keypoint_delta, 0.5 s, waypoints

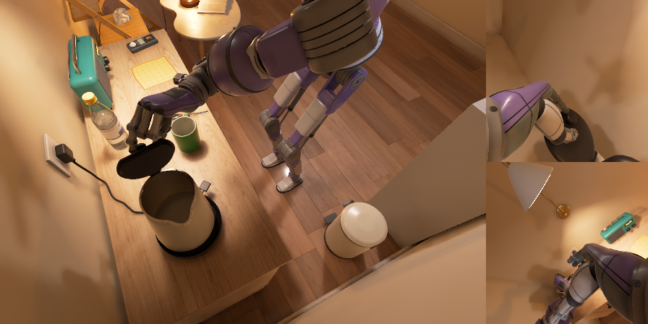R -80 96 658, 17 24 -96, -90 43 -5, 96, tips 15 -12 123, 21 106 124, 4 106 125, -13 107 122. L -196 406 276, -38 55 -74, 36 83 43, 21, tips 16 -21 124, 15 -71 125, 6 -44 71, -10 -40 64. Camera 702, -1 86 51, 100 1 0

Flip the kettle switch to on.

R500500500 L518480502483513527487524523t500500500i499500500m500500502r500500502
